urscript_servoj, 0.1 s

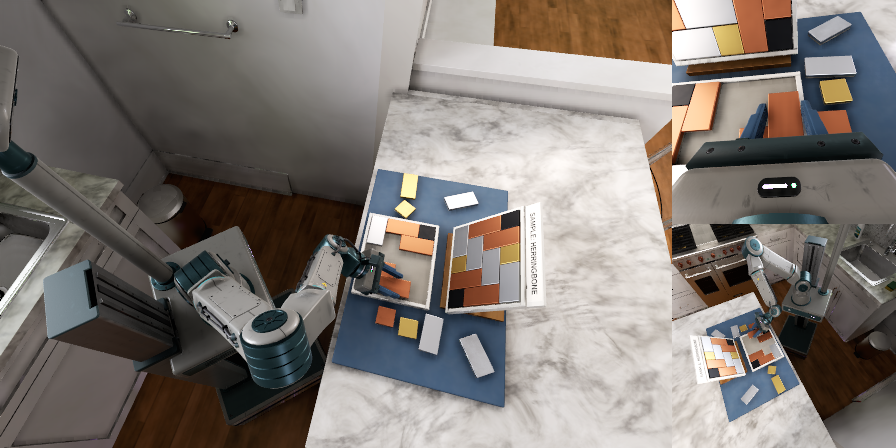R joints -107 -52 -110 141 -134 71 -52, 499 -198 65, 60 -53 -60, -66 -75 0, 48. Torso joints 559. Base. Camera 242 -425 988, 19 45 -87, 89 -46 -4
servoj([-1.8604, -0.9027, -1.9261, 2.4667, -2.3359, 1.2466, -0.9101])
rq_move(143)
set_torso([0.559])
set_base([0.000, 0.000, 0.0000])

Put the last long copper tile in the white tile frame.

servoj([-1.8736, -0.9201, -1.9453, 2.4631, -2.3547, 1.2574, -0.9029])
rq_move(168)
set_base([0.000, 0.000, -0.0002])
